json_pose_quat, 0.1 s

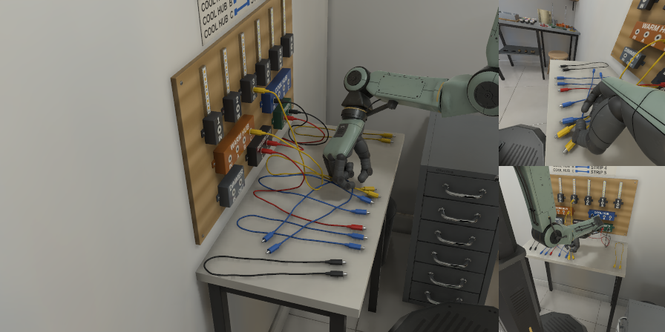R 351 124 37, -39 5 -92, 16 99 -1, 7, tips 22 37 129, 24 75 131, 8 52 89, -14 49 80. Base. Camera -223 1052 780, 61 -59 -53, -72 -69 -6
{"arm": {"position": [0.351, 0.124, 0.037], "rotation": [0.203, -0.080, -0.976, -0.009], "gripper": 0.007, "thumb": [0.022, 0.037, 0.129], "index": [0.024, 0.075, 0.131], "middle": [0.008, 0.052, 0.089], "ring": [-0.014, 0.049, 0.080]}, "base": [0.000, 0.000, 0.000]}

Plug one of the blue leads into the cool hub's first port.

{"arm": {"position": [0.349, 0.124, 0.028], "rotation": [0.207, -0.042, -0.977, -0.008], "thumb": [0.022, 0.038, 0.129], "index": [0.023, 0.075, 0.131], "ring": [-0.013, 0.049, 0.079]}}
